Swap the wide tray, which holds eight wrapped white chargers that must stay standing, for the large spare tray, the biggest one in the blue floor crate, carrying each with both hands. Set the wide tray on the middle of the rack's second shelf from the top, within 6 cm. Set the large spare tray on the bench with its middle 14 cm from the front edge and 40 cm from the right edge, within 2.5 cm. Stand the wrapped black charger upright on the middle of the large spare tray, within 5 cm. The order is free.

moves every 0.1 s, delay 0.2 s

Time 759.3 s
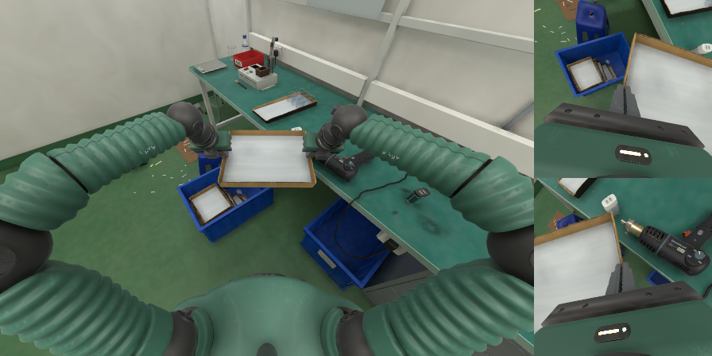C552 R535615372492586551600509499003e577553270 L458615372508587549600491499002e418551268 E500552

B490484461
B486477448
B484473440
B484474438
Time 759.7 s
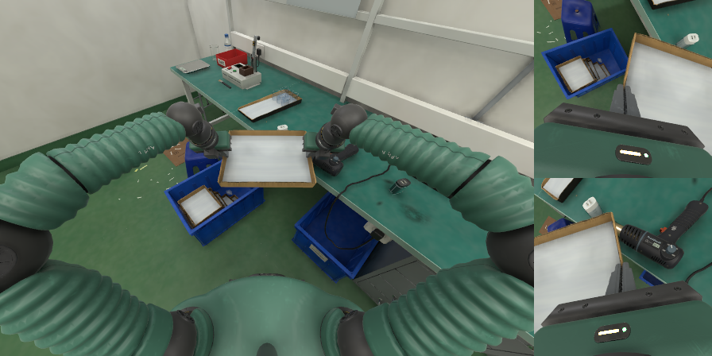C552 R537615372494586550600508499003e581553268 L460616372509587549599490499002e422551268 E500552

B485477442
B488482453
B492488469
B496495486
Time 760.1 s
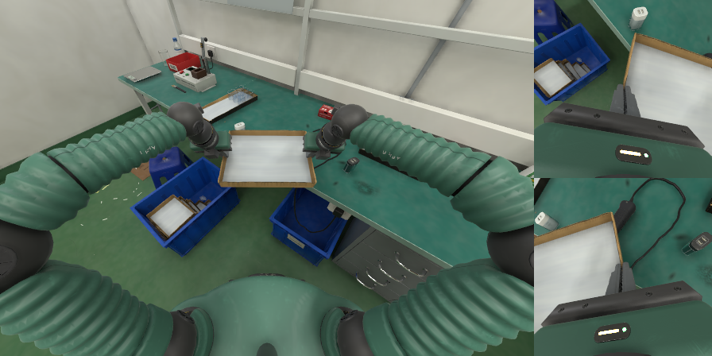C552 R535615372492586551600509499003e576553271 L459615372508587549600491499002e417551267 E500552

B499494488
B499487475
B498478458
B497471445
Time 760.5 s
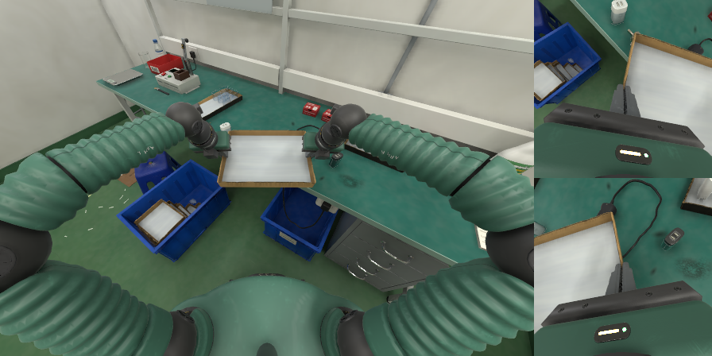C552 R536615372493586551600508499003e579553270 L459615372509587549599490499002e420551267 E500552

B496467439
B496468439
B497472444
B498479456
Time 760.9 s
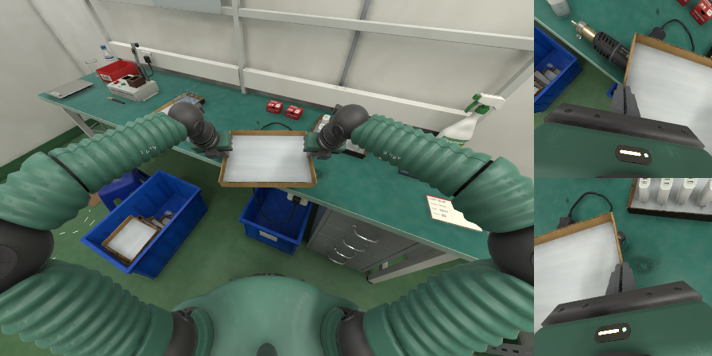C552 R536615372493586550600509499003e576553270 L460615372508587549600491499002e418551266 E500552

B498487473
L496499499 B499494487
B502493486
B506485472
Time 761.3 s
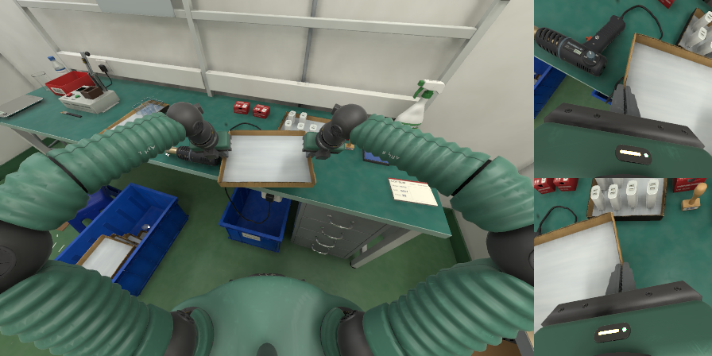C552 R535615372492586551600509499003e576553269 L458615372508587549600491499002e417551268 E500552

B508475455
B509468444
B510465439
B510466440
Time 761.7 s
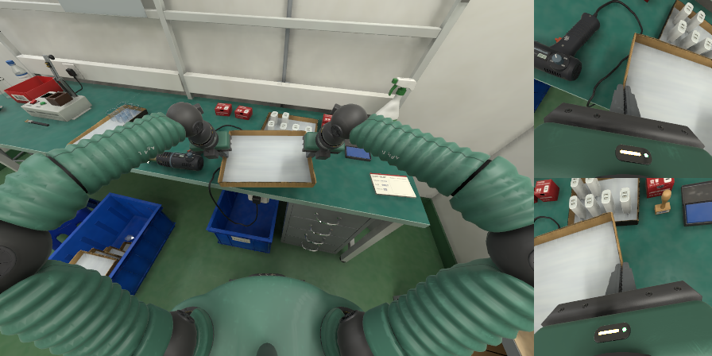C552 R537615372494586551600508499003e581553269 L460616372509587549599490499002e422551268 E500552

B508471447
B506480461
B504490478
hold
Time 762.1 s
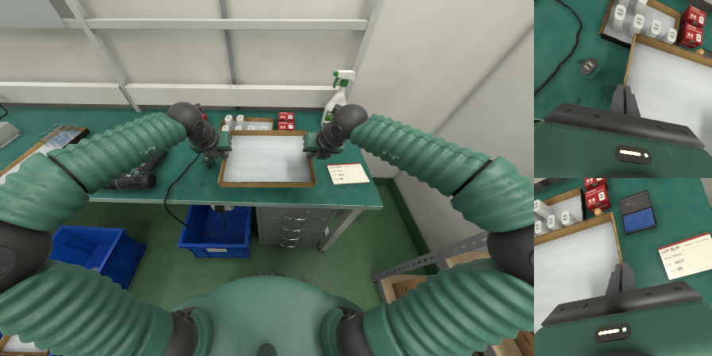C552 R536615372492586550600509499003e578553268 L459615372508587549600491500002e419551268 E500552

hold
hold
hold
hold
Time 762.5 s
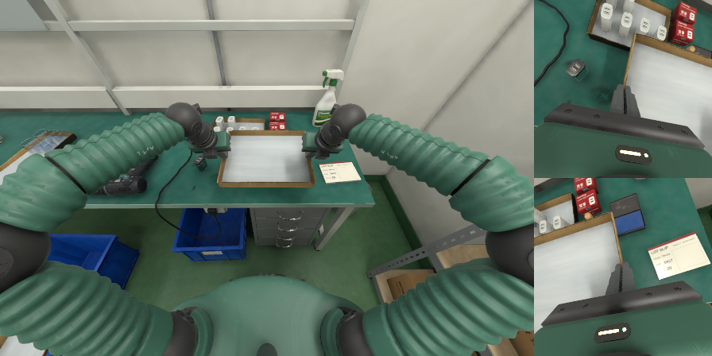C552 R535615372493586551600509499003e578553269 L458615372509587549600490499002e419551268 E500552

hold
hold
hold
R500502499500500500500 L500502499
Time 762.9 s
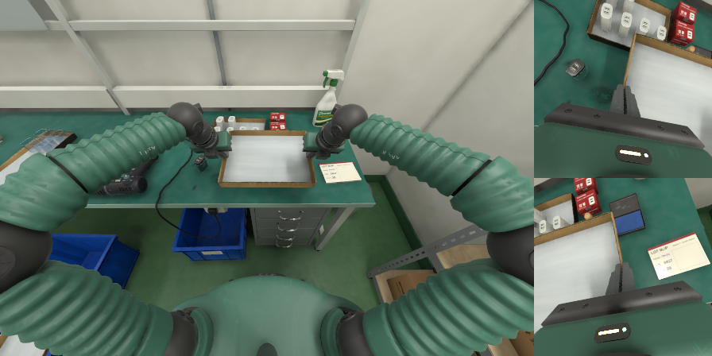C552 R536615372493586551600509499003e579553269 L459615372508587549600491499002e420551268 E500552

R500508499 L500507499
R501516500 L501516499
R501524500 L501524500
R501530501 L501530500
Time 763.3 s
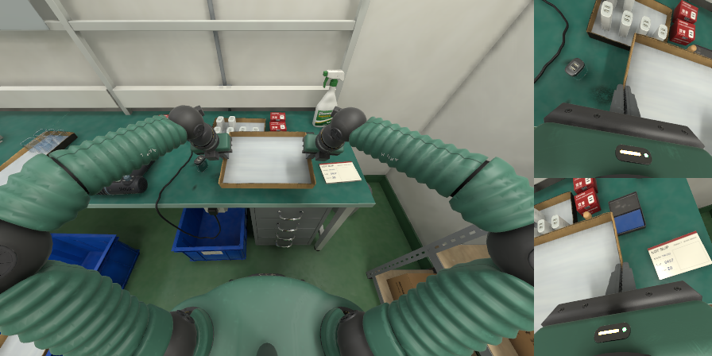C552 R536618372492586551600509499003e579553269 L459618372508587549600491500002e420551268 E500552

R501533501 L501533500
R501531500500499500500 L501531499
R501526500 L501526499
R500519499 L500519499
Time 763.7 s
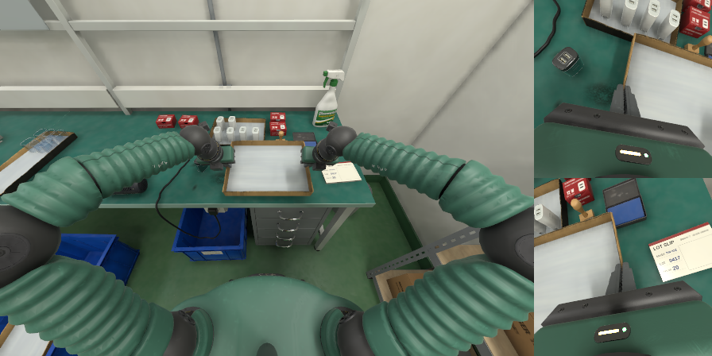C552 R536631373492586551600509500003e580555271 L460631373508587549600491500002e419552271 E500552

R500514499 L500514499
R500509499 L500509499
R500506499 L500506499
R500503499 L500503499
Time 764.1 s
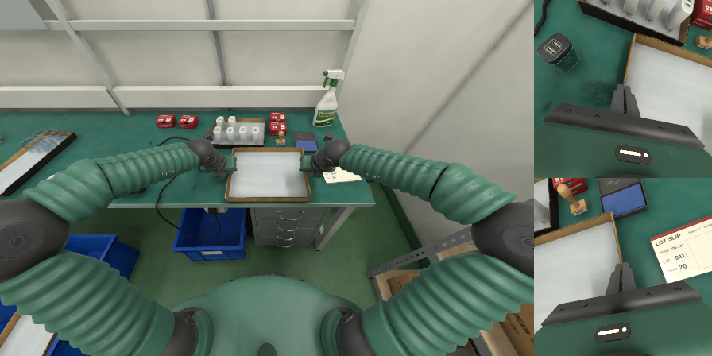C552 R537639373492586551600509500002e580556274 L460639373508587549600491500002e420553274 E500552

R500501499500500499521 L500501499500500500521
L500500500
hold
hold
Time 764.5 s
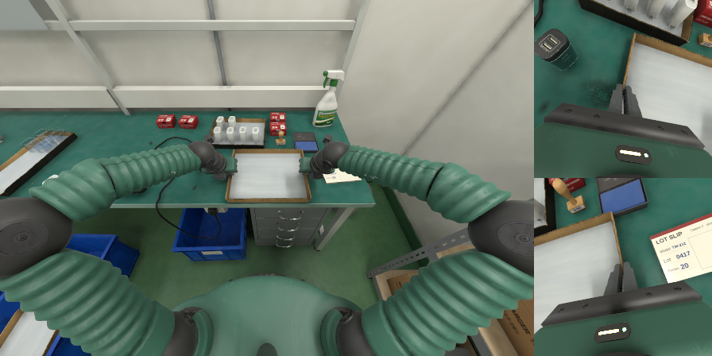C552 R537641373492586550600509500013e580557275 L460641373508587549600490500013e420553275 E500552

hold
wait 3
R501499499
hold
hold
